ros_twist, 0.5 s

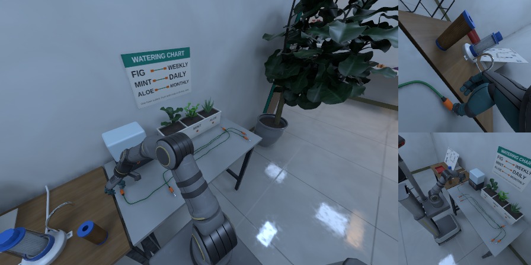R 514 192 54, 19 1 -98, 2 100 2, 28, tips 13 19 104, 18 60 105, 4 60 105. Base. Camera 4 103 689, 59 -50 -63, -65 -76 0

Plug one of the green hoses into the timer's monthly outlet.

twist: {linear: {x: 0.003, y: -0.003, z: -0.067}, angular: {x: 0.00, y: 0.00, z: -0.05}}
gripper: {position: 0.028}
thumb: {thumb_x: 0.000, thumb_y: 0.000, thumb_z: 0.000}
index: {index_x: 0.000, index_y: 0.000, index_z: 0.000}
middle: {middle_x: 0.000, middle_y: 0.000, middle_z: 0.000}
cmd_vel: {linear: {x: 0.000, y: 0.000}, angular: {z: 0.000}}
